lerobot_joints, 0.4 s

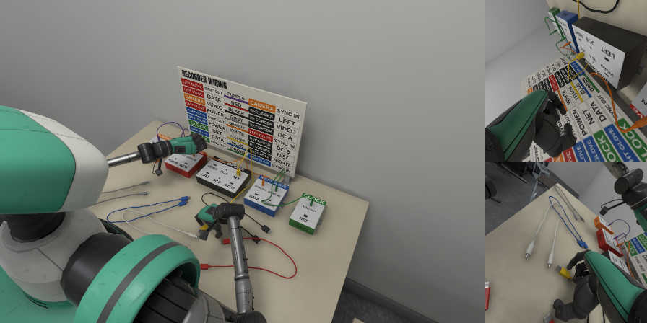R joints 16 26 -37 104 53 -70 -43, 376 -28 26, 0 1 -100, 18 98 1, 43, tips 15 7 119, 15 87 120, 6 44 74, -10 40 66, -21 39 60. L joints 30 45 -44 94 10 -6 -44, 633 183 184, 98 15 -17, -15 99 1, 9, tips 18 -30 106, 18 -65 108, 6 -43 74, -10 -40 66, -21 -39 60. Torso joints 318. Base. Camera -32 -414 917, 61 36 -70, 50 -87 -1
{"right_j1.pos": 16.1, "right_j2.pos": 25.6, "right_j3.pos": -36.8, "right_j4.pos": 103.8, "right_j5.pos": 53.3, "right_j6.pos": -69.7, "right_j7.pos": -43.3, "right_grip.pos": 45, "right_thumb_x.pos": 14.9, "right_thumb_y.pos": 7.1, "right_thumb_z.pos": 119.0, "right_index_x.pos": 15.1, "right_index_y.pos": 86.5, "right_index_z.pos": 120.1, "right_middle_x.pos": 6.0, "right_middle_y.pos": 43.9, "right_middle_z.pos": 74.2, "right_ring_x.pos": -9.5, "right_ring_y.pos": 39.8, "right_ring_z.pos": 66.0, "right_little_x.pos": -21.4, "right_little_y.pos": 38.9, "right_little_z.pos": 59.8, "left_j1.pos": 29.9, "left_j2.pos": 45.4, "left_j3.pos": -43.7, "left_j4.pos": 94.4, "left_j5.pos": 9.7, "left_j6.pos": -5.6, "left_j7.pos": -43.6, "left_grip.pos": 10, "left_thumb_x.pos": 17.5, "left_thumb_y.pos": -29.7, "left_thumb_z.pos": 106.4, "left_index_x.pos": 17.7, "left_index_y.pos": -64.6, "left_index_z.pos": 107.5, "left_middle_x.pos": 6.3, "left_middle_y.pos": -43.3, "left_middle_z.pos": 74.4, "left_ring_x.pos": -9.8, "left_ring_y.pos": -40.1, "left_ring_z.pos": 65.9, "left_little_x.pos": -20.9, "left_little_y.pos": -39.2, "left_little_z.pos": 59.6, "t1.pos": 318.0, "forward.pos": 0.0, "left.pos": 0.0, "turn_left.pos": 0.0}

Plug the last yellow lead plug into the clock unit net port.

{"right_j1.pos": 22.1, "right_j2.pos": 22.1, "right_j3.pos": -35.5, "right_j4.pos": 96.2, "right_j5.pos": 61.7, "right_j6.pos": -77.9, "right_j7.pos": -41.6, "right_grip.pos": 28, "right_thumb_x.pos": 15.9, "right_thumb_y.pos": 18.7, "right_thumb_z.pos": 106.0, "right_index_x.pos": 16.1, "right_index_y.pos": 74.6, "right_index_z.pos": 107.3, "right_middle_x.pos": 5.7, "right_middle_y.pos": 44.0, "right_middle_z.pos": 73.7, "right_ring_x.pos": -9.6, "right_ring_y.pos": 40.4, "right_ring_z.pos": 65.3, "right_little_x.pos": -20.9, "right_little_y.pos": 39.2, "right_little_z.pos": 59.1, "left_j1.pos": 30.0, "left_j2.pos": 45.4, "left_j3.pos": -43.8, "left_j4.pos": 94.3, "left_j5.pos": 9.7, "left_j6.pos": -5.5, "left_j7.pos": -43.5, "left_grip.pos": 10, "left_thumb_x.pos": 17.6, "left_thumb_y.pos": -29.8, "left_thumb_z.pos": 106.4, "left_index_x.pos": 17.5, "left_index_y.pos": -64.5, "left_index_z.pos": 107.3, "left_middle_x.pos": 6.3, "left_middle_y.pos": -43.3, "left_middle_z.pos": 74.6, "left_ring_x.pos": -9.8, "left_ring_y.pos": -40.2, "left_ring_z.pos": 65.3, "left_little_x.pos": -21.5, "left_little_y.pos": -39.2, "left_little_z.pos": 59.0, "t1.pos": 318.0, "forward.pos": 0.0, "left.pos": 0.0, "turn_left.pos": 0.0}
